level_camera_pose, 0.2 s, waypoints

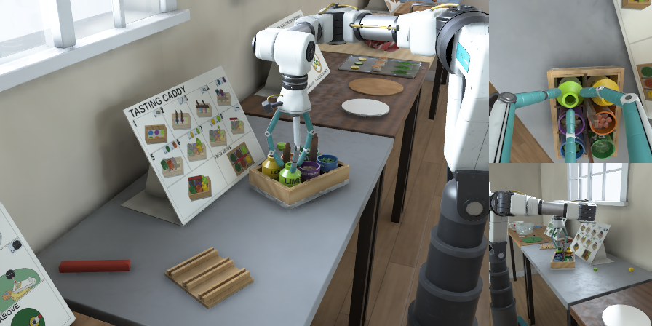R 116 595 1209, 0 100 0, -12 0 99, 37, tips 0 -25 199, 21 13 199, -22 13 200. Base. Camera 693, 0 44 90, 100 0 0
R529649552500600500488500599037t500500500i500500500m500500500 B500500500

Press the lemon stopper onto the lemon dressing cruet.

R529642553500600500488500599037t500501500
